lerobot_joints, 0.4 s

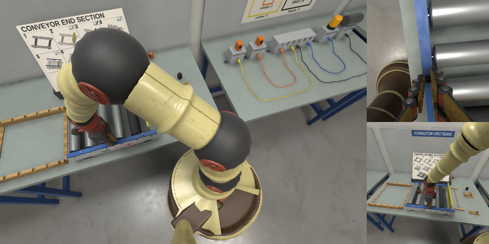R joints -30 10 37 99 0 34 144, 465 249 106, -1 0 -100, 91 -41 0, 10. Torso joints 284. Base. Camera 25 157 904, 34 -28 -90, -62 -78 0
{"j1.pos": -29.6, "j2.pos": 10.4, "j3.pos": 36.9, "j4.pos": 98.9, "j5.pos": 0.2, "j6.pos": 33.8, "j7.pos": 143.8, "grip.pos": 7, "t1.pos": 284.4, "forward.pos": 0.0, "left.pos": 0.0, "turn_left.pos": 0.0}

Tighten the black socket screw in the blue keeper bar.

{"j1.pos": -29.6, "j2.pos": 10.1, "j3.pos": 37.0, "j4.pos": 99.0, "j5.pos": 0.3, "j6.pos": 33.5, "j7.pos": 163.2, "grip.pos": 19, "t1.pos": 284.5, "forward.pos": 0.0, "left.pos": -0.2, "turn_left.pos": 0.0}
